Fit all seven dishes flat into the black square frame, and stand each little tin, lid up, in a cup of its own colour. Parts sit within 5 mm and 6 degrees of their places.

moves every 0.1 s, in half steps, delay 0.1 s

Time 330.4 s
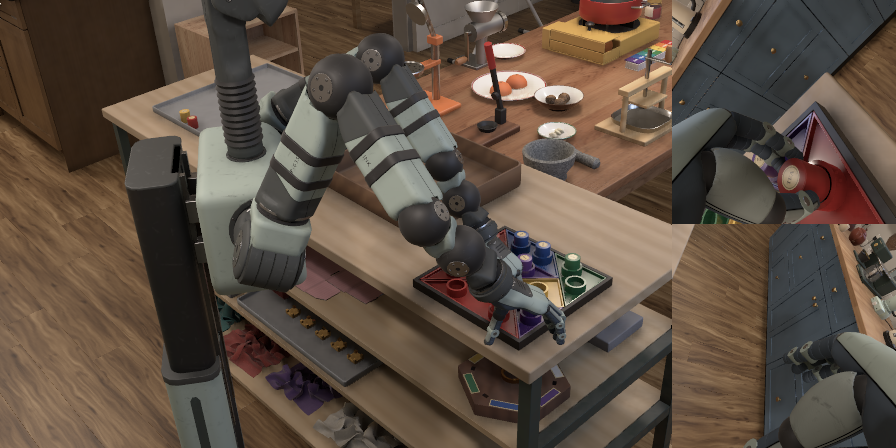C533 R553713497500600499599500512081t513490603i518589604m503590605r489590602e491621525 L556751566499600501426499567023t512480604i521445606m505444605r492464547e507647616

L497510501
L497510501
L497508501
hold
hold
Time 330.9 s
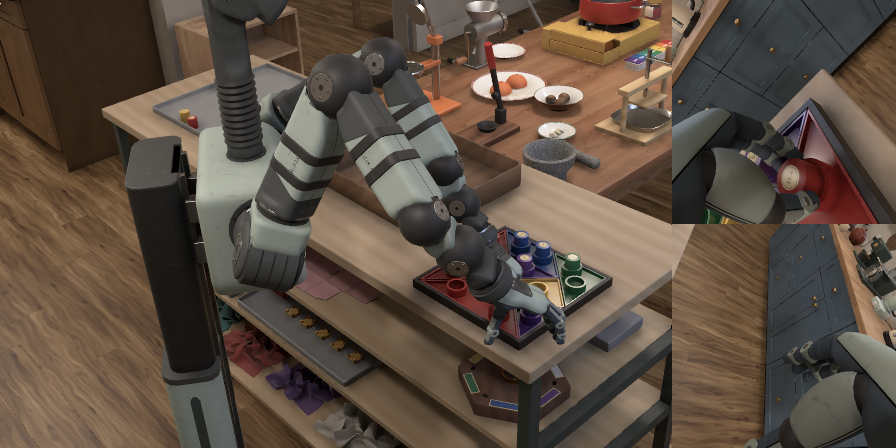C533 R553713497500600499599500512081t513490603i518589604m503590605r489590602e491621525 L556753566499600501426499567023t512481605i520445606m505444605r492464547e508649616

Lt501488498i498508498m500504499
L498500504t500495499i499503499m500502499
L498498504t500501500i500499500m500499500
hold
L497496501i500499500m500499500
L497492501t500501500i500499500m500499500
L497482501t500502500i500498500m500497500
L497470505500498500500t500506500i500493500m500494500r500501502
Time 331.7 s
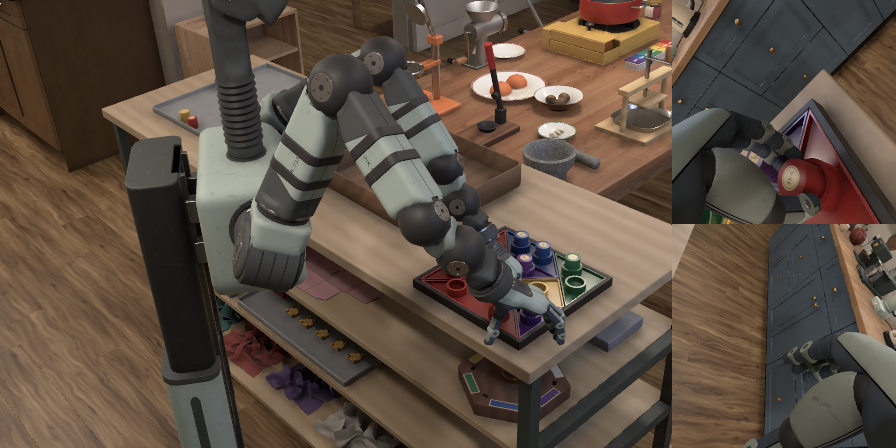C533 R553713497500600499599500512081t513490603i518589604m503590605r489590602e491621525 L556751566499600501426499567028t512483605i520443606m505442605r492464547e507648616

L501466530500492500500t500508500i500489500m500491500r500501504
L505468558500484500500t500509500i500489500m500490500r500502506
L509478587499476502500t500505500r500501505
L511486605500470500500r500501504
L507490613500468500500r500500503
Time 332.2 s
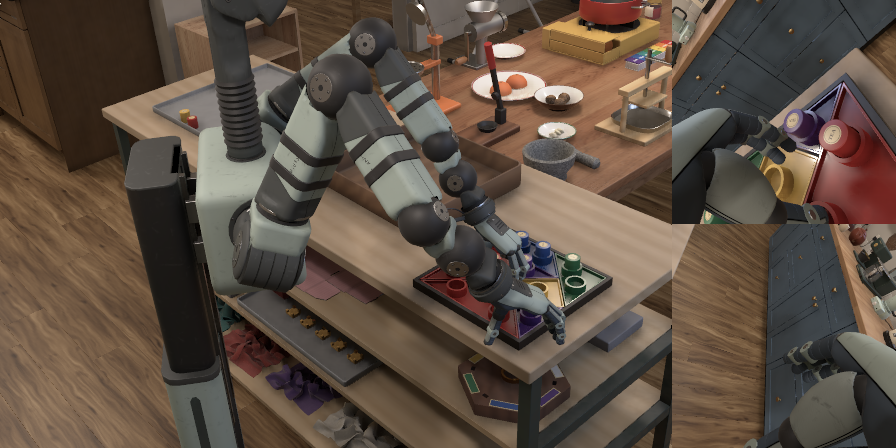C533 R553713497500600499599500512081t513490603i518589604m503590605r489590602e491621525 L558744586499600501414499551049t512492605i521430606m505430605r492466554e503641626

L505492612500468500500
L504492611500466500500
L499492611500466500500
L496490612500464500500
L494492608500466500500
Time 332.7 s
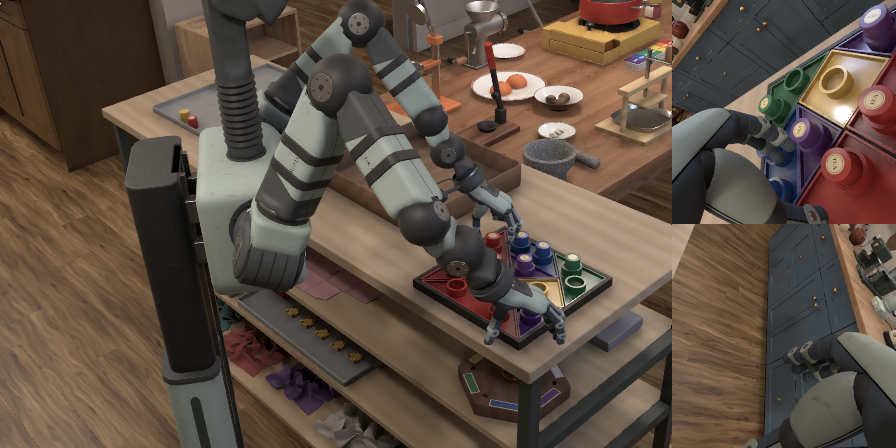C533 R553713497500600499599500512081t513490603i518589604m503590605r489590602e491621525 L559742614499600500403499524050t512492605i521430606m505430605r492466555e498637641

L489492608500466500500
L487492609500464500500
L485490604500462500500
L480490599500464500500
L475492597500464500500
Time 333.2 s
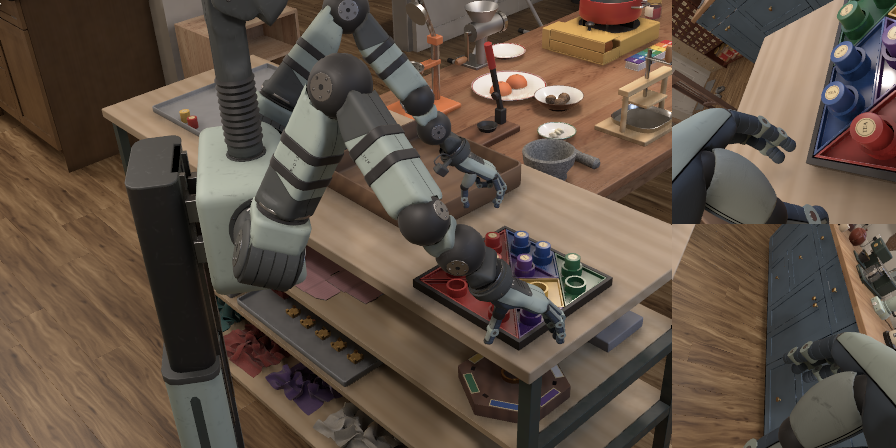C533 R553713497500600499599500512081t513490603i518589604m503590605r489590602e491621525 L555739645499600499401499487050t512492605i521430606m505430605r492466555e491634652

L473494596502464501500
L469494594502464501500
L466496588500464500500
L462496586500464500500
L460496585500464500500
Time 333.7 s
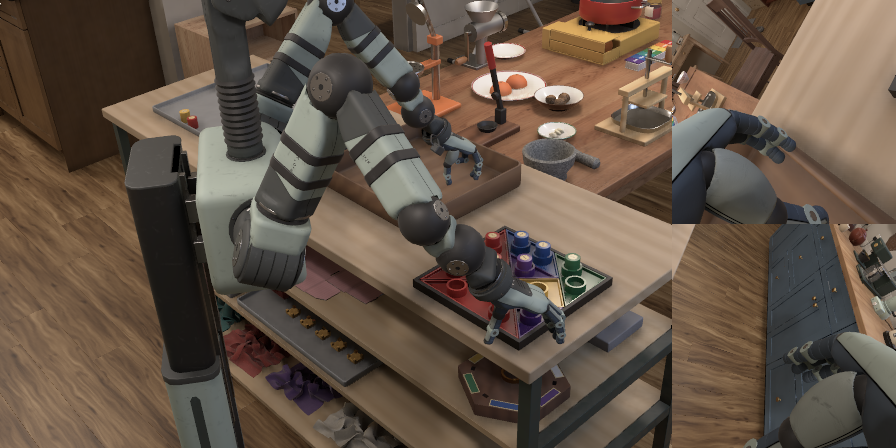C533 R553713497500600499599500512081t513490603i518589604m503590605r489590602e491621525 L548738668499600499410499457050t512492605i521430606m505430605r492466555e484633660

L455496583502464501500
L452496579503464499500e477500524
L449496577501464498500
L445496576500464500500
L442496572502464501500
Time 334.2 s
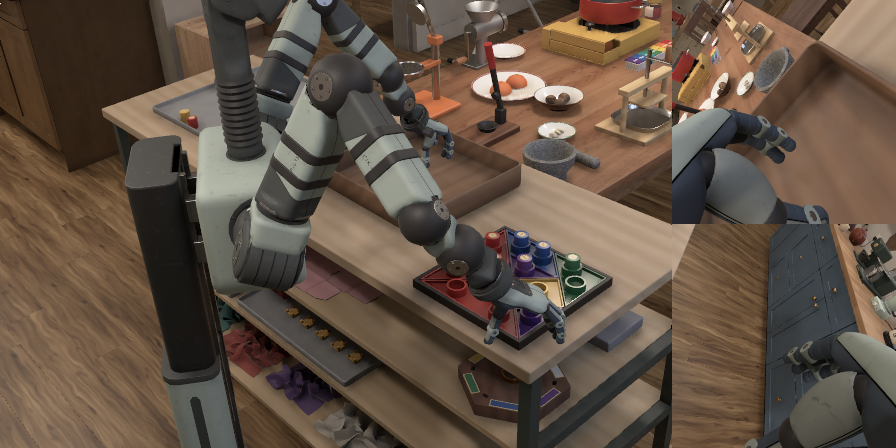C533 R553713497500600499599500512081t513490603i518589604m503590605r489590602e491621525 L535738690500600499430499429050t512492605i521430606m505430605r492466555e476632667

L439496570502464501500
L434496566500464500500
L431494564500464500500
L428494561500464500500
L424496559501464503500
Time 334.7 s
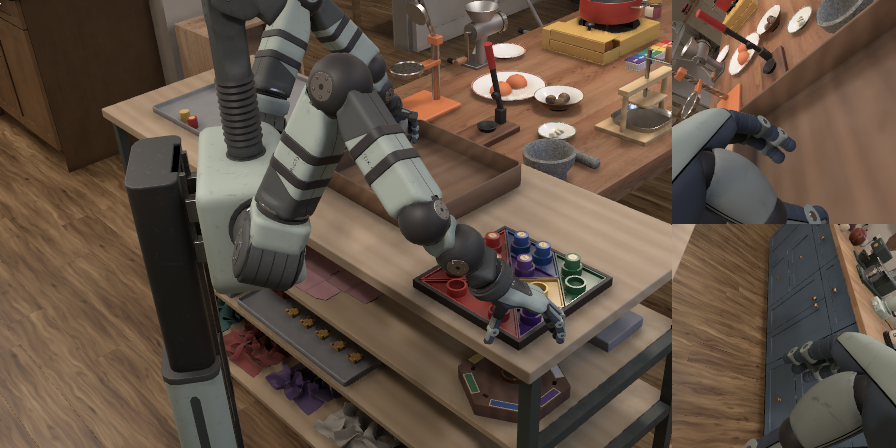C533 R553713497500600499599500512081t513490603i518589604m503590605r489590602e491621525 L515736710500600499461499408050t512492605i521430606m505430605r492466555e468631671

L421498557501462503500e495494493
L418496553500464500500e514488476
L413496551500464500500e526488470
L409494549502464501500e531494473
L409496545502464501500e528502483
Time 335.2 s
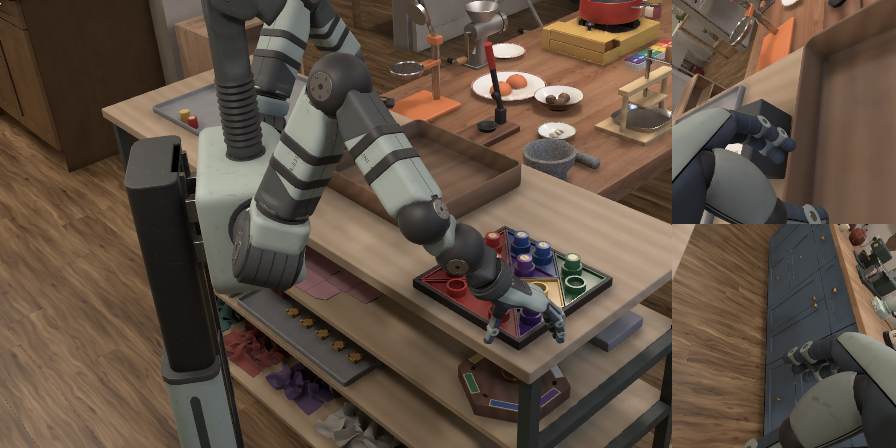C533 R553713497500600499599500512081t513490603i518589604m503590605r489590602e491621525 L494736724500600499491499400050t512492605i521430606m505430605r492466555e471629666

L405494545500464500500e512504497
L400496540500464500500e508508506
L397500538500464500500e499510515
L396506536500464500500e499516524
L395516533500464500500e500524531
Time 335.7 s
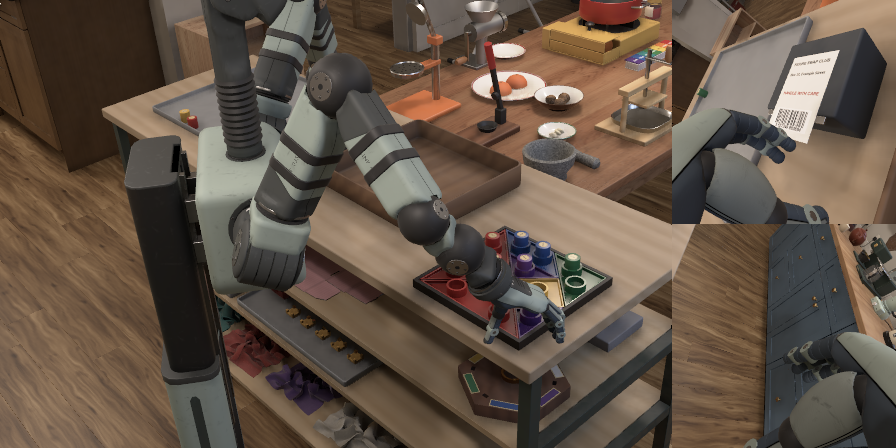C533 R553713497500600499599500512081t513490603i518589604m503590605r489590602e491621525 L468736735501600499525499403050t512492605i521430606m505430605r492466555e472631669

L395522529502466501500
L396526525502468501500
L396528522500470500500
L397528519500470500500
L406524514501472503500e490536538
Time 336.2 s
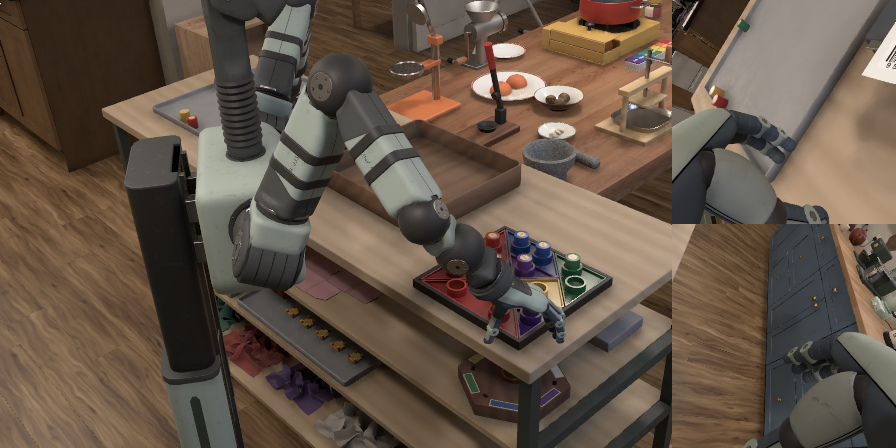C533 R553712498500600499599500512081t513490603i518589604m503590605r489590602e491621525 L437744743501600500556499417050t512492605i521430606m505430605r492466555e465639681

L420520512501476503500e500536531
L444518506500484500500e493528523
L462518501500490500500
L479510501
hold
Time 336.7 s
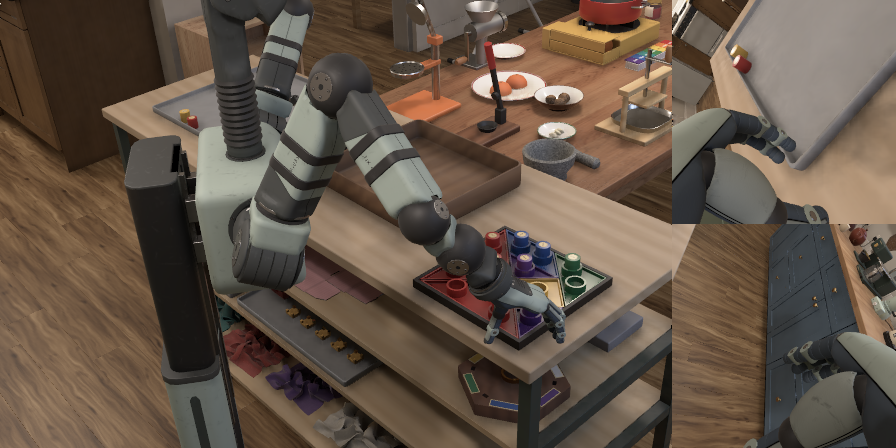C533 R553713498500600499599500512081t513490603i518589604m503590605r489590602e491621525 L426748745500600500564500424050t512492605i521430606m505430605r492466555e463646687

hold
hold
hold
L499500497
L500498496
hold
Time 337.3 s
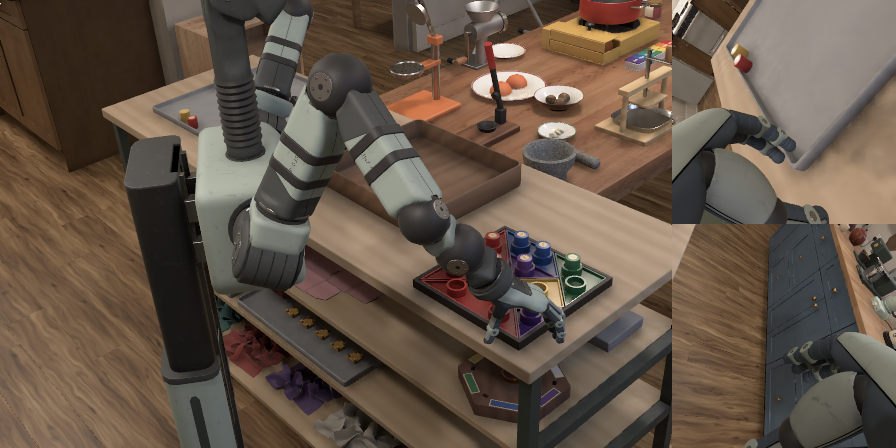C533 R553713498500600499599500512081t513490603i518589604m503590605r489590602e491621525 L426748745500600500564500423050t512492605i521430606m505430605r492466555e463646687

L500498496
hold
hold
hold
B497504500
B492512500
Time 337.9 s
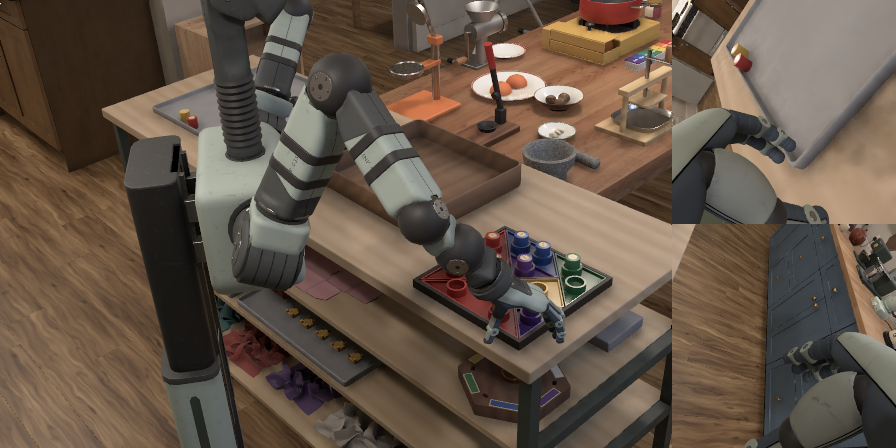C533 R553713498500600499599500512081t513490603i518589604m503590605r489590602e491621526 L426748745500600500564500423050t512492605i521430606m505430605r492466555e463646687

B486522500
B480531500
B474540500
B470546500
B467551500
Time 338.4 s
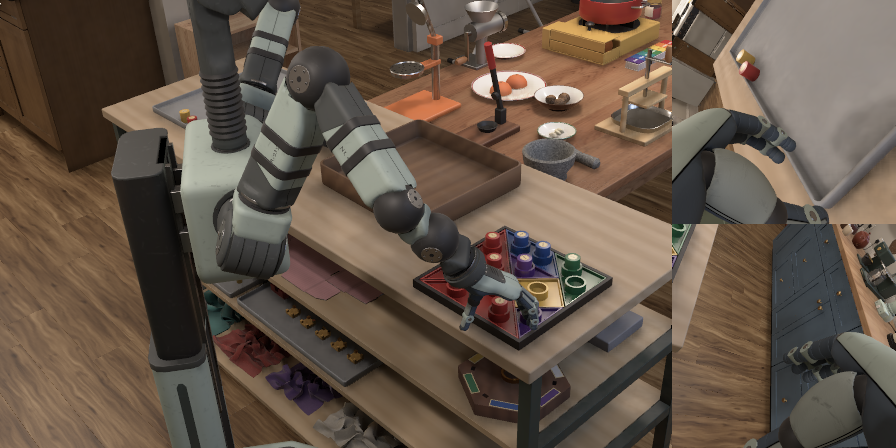C533 R541713511500600499599500512081t513490603i518589604m503590605r489590602e477621542 L414748758500600500564500423050t512492605i521430606m505430605r492466555e449646704

L497500501 B466553500
B464555500
B465554500
B466553500
B468550500
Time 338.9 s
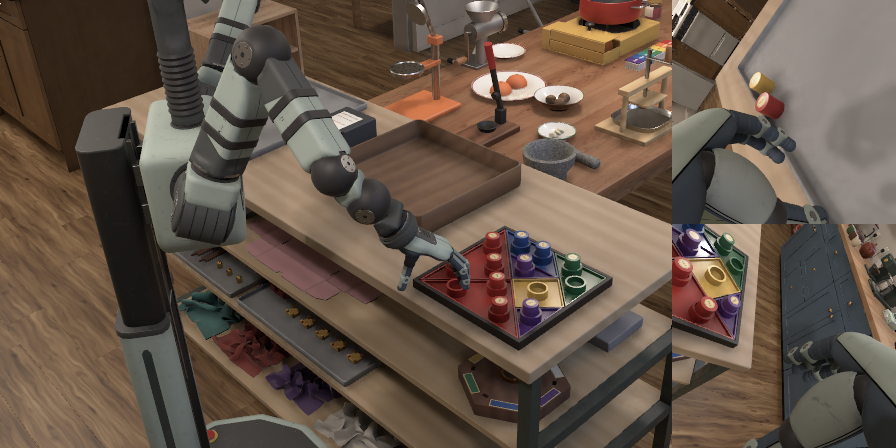C533 R516712541500600499599500512081t513490603i518589604m503590605r489590602e455621569 L389748789500600500564500423050t512492605i521430606m505430605r492466555e427646730

B471544500
B476536500
B481530500
B487520500
B493511500
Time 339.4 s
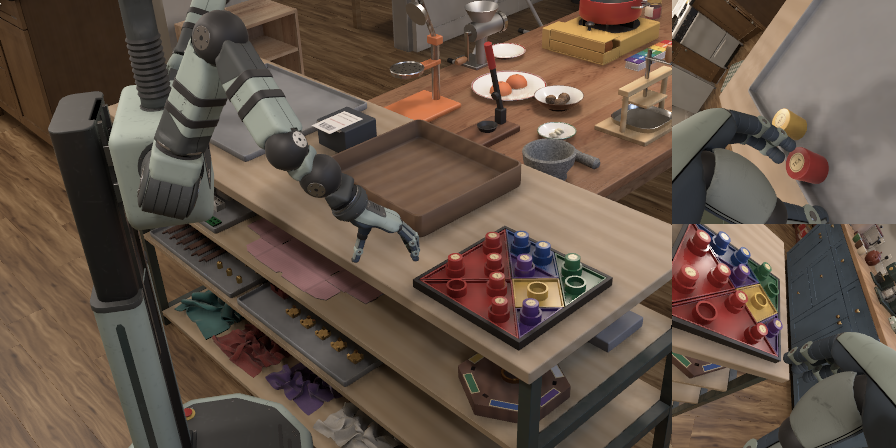C533 R501712559500600499599500512081t513490603i518589604m503590605r489590602e441621586 L374748806500600500564500423050t512492605i521430606m505430605r492466555e413646747

hold
hold
hold
hold
hold
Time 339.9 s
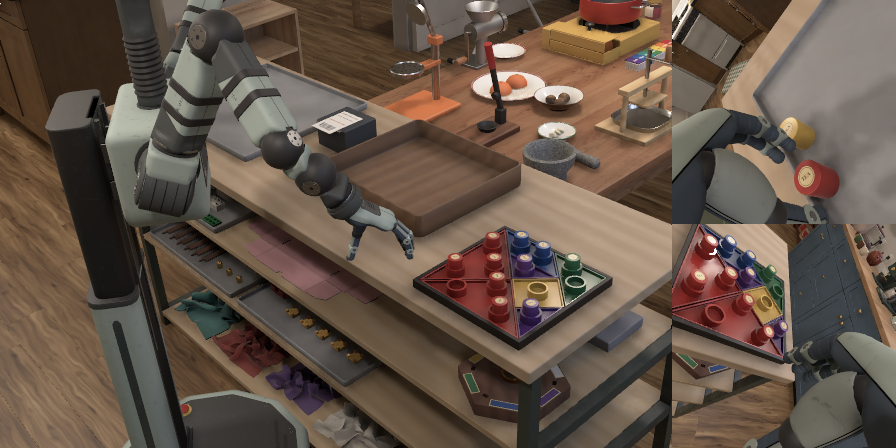C533 R502713559500600499599500512081t513490603i518589604m503590605r489590602e440621587 L375748806500600500564500423050t512492605i521430606m505430605r492466555e412646748

hold
hold
hold
L496500498t501498500i499501500m500502500
L491506500t501495500i499504500m500505500
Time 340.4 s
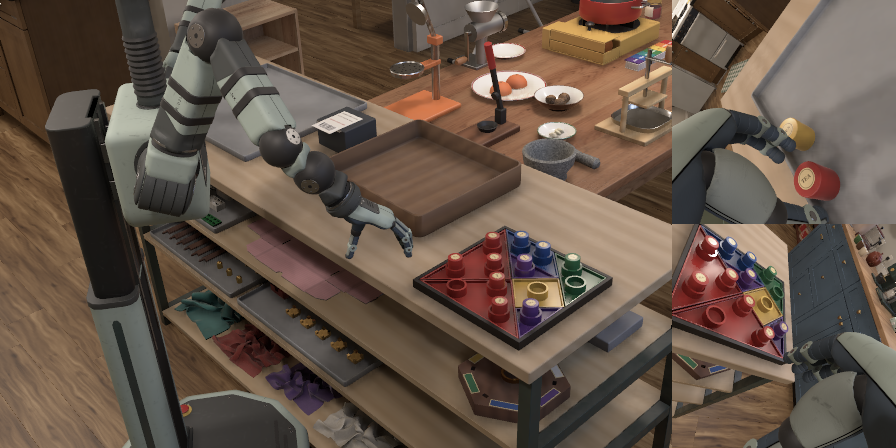C533 R501713559500600499599500512081t513490603i518589604m503590605r489590602e440621587 L374748806500600500564500423049t512492605i520430606m505430605r492466555e412646748

L491514500
L494520499t500495500i500504500m500505500
L498518499t500496500i500506500m500505500
L501516498t500496500i500506500m500505500
L499510497t500496500i500507499m500505500
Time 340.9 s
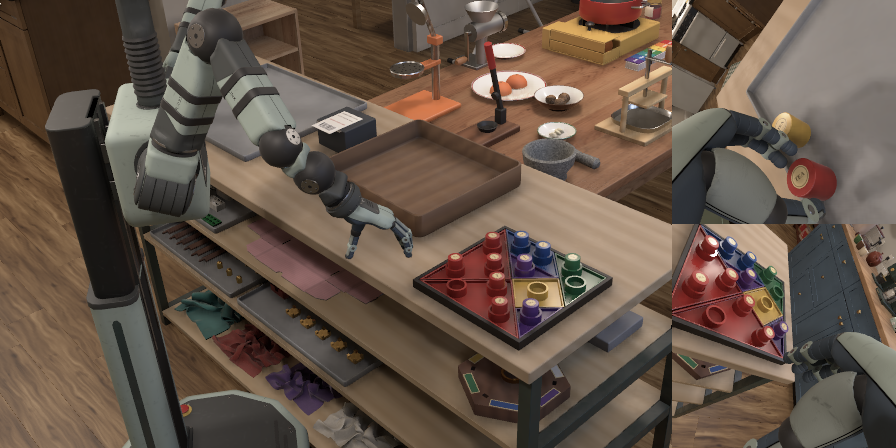C533 R501713559500600499599500512081t513490603i518589604m503590605r489590602e440621587 L373753807500600500564500423035t513485605i520438606m505438605r492466555e411649751

L497506496t500496500i500507500m500505500
L496502498t500496500i500506500m500505500
L498502499t500495500i500505500m500505500
Lt499500500i500502500m500505500
L499496497t500497499i500503499m500501499
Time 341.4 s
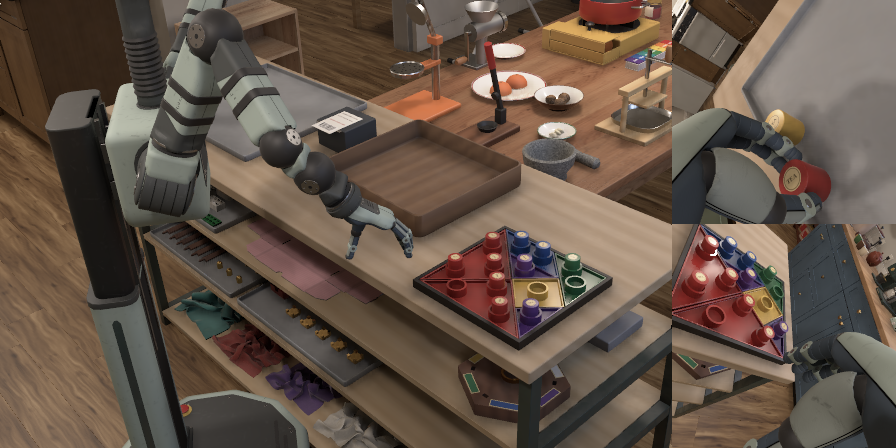C533 R501713559500600499599500512081t513490603i518589604m503590605r489590602e440621587 L373754807500600500564500423025t513482605i520444606m505444606r492466555e411650752

L499490497t500491498i499505498m500503498r500500499
L499484497t501485497i499507498m500504498r500500497
L497470496t501484496i499508498m500506498
L501458498
L518450495500506500500m500507498r500500498
